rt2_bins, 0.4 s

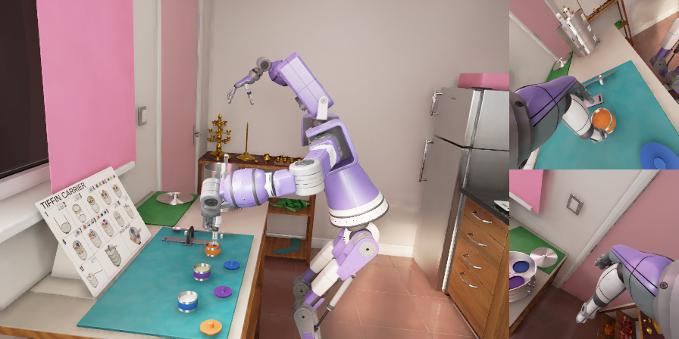R 464 -370 480, 0 0 -100, 100 0 0, 96, tips 15 -12 123, 21 106 124, 4 106 125, -13 107 122. L 431 394 71, -1 0 -100, -26 96 0, 41, tips 15 -9 125, 15 -85 126, 6 -44 75, -10 -40 66. Base. Camera 197 1581 623, 9 -97 -24, -99 -10 6

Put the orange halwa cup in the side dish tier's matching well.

0 128 128 128 128 128 128 0 128 128 128 128 128 128 128 128 128 128 128 128 129 128 121 128 128 128 146 128 128 128 128 128 128 128 128 128 128 128 128 128 128 128
